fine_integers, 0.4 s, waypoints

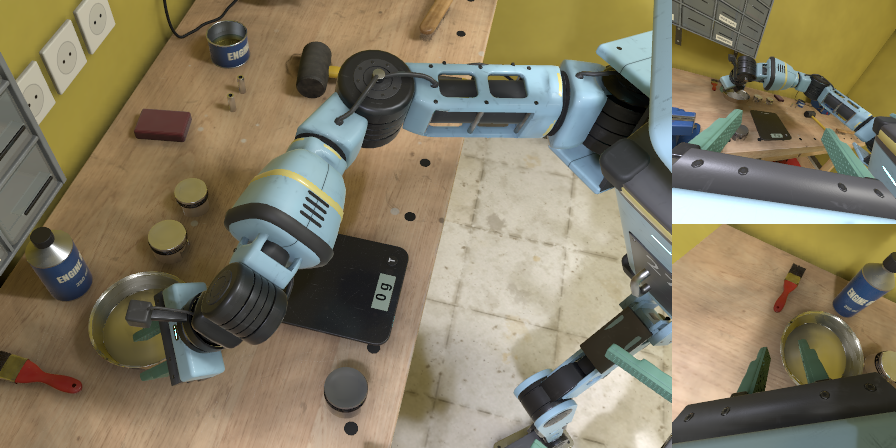R 742 -310 957, 57 -38 -73, -21 -93 32, 40. L 392 36 1134, 27 -96 -7, -94 -28 21, 110. Camera 704 127 1741, -28 -52 -81, -88 48 -1
74214,-31023,95736,26123,-1303,8977,4019,39157,3583,113363,15367,-9267,12202,11000

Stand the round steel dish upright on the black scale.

75473,-32577,91642,26100,-1427,8948,4019,39158,3564,113352,15368,-9268,12198,11000
